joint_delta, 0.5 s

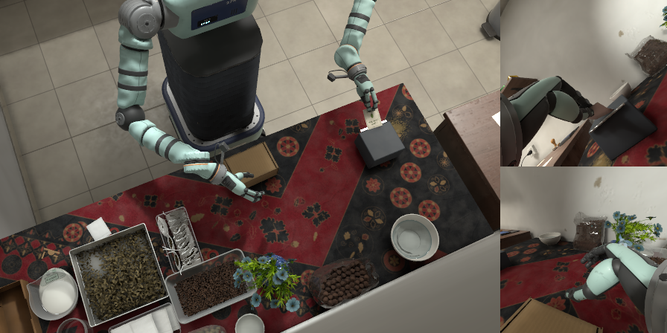R joints 44 35 -21 91 74 -51 53, 630 -98 865, 7 77 -64, 99 3 14, 55, tips 12 5 105, 18 74 105, 3 73 105. L joints 17 79 -39 118 -38 -56 139, 537 360 857, 81 -1 -59, -59 0 -81, 0, tips 12 -32 104, 17 -39 104, 3 -44 105. Torso joints 179. Base. Camera 1036 -356 2318, -30 17 -94, 41 91 4

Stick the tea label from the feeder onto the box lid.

R500500500499500500500500t500500500i500500500m500500500 L497533509532531486500500t501489496i500504498m500503499 B500500500
